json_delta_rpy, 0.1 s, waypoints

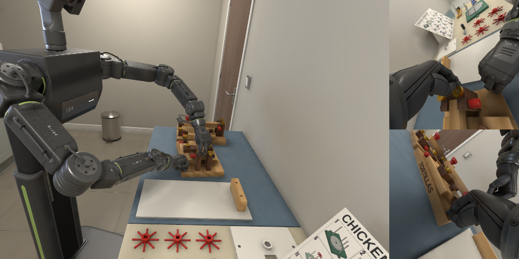R 501 128 898, 41 30 -86, 36 82 45, 0, tips 13 40 100, 21 46 107, 4 38 104, -8 35 51, -18 34 46. L 560 157 985, 1 -1 -100, -67 74 -2, 0, tips 11 -48 97, 19 -43 105, 5 -49 108, -8 -35 51, -18 -34 46. Base. Camera 671 -680 1469, -16 90 -41, 97 21 10

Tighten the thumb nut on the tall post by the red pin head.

{"right": {"position": {"x": 3.6, "y": -1.2, "z": -15.7}, "rotation": {"roll": -1.9, "pitch": 0.4, "yaw": 0.0}, "thumb": {"thumb_x": -0.2, "thumb_y": 9.8, "thumb_z": -3.9}, "index": {"index_x": -3.2, "index_y": -12.1, "index_z": -5.1}, "middle": {"middle_x": 0.1, "middle_y": -3.7, "middle_z": -2.9}, "ring": {"ring_x": 0.0, "ring_y": 0.8, "ring_z": -1.8}, "little": {"little_x": 0.1, "little_y": 0.8, "little_z": -0.8}}, "left": {"position": {"x": 1.4, "y": 2.9, "z": 6.4}, "rotation": {"roll": 0.2, "pitch": 0.6, "yaw": 0.3}, "grip": 0.01, "thumb": {"thumb_x": 9.0, "thumb_y": -26.1, "thumb_z": -22.9}, "index": {"index_x": -5.9, "index_y": 22.3, "index_z": -13.8}, "middle": {"middle_x": -3.0, "middle_y": 29.9, "middle_z": -22.0}, "ring": {"ring_x": 0.0, "ring_y": 0.0, "ring_z": -1.5}, "little": {"little_x": -0.2, "little_y": -0.1, "little_z": -1.3}}, "base": {"forward": -0.4, "left": 0.0, "turn_left": 0.0}}
